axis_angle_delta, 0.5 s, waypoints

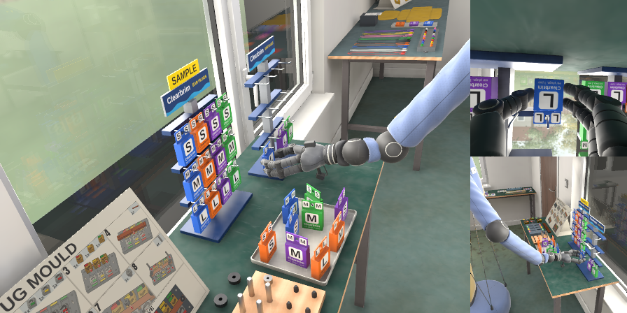R 906 -356 64, 95 21 -23, -22 98 2, 49, tips 0 -36 176, 15 35 178, -15 35 178. Base. Camera 325 494 692, 57 -65 -50, -80 -59 -13

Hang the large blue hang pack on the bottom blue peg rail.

position: 0.0 0.0 0.0; gripper: 5.9; thumb: 0.0 -0.6 0.0; index: 0.0 0.5 0.0; middle: 0.0 0.5 0.0
base: 0.0 0.0 0.0
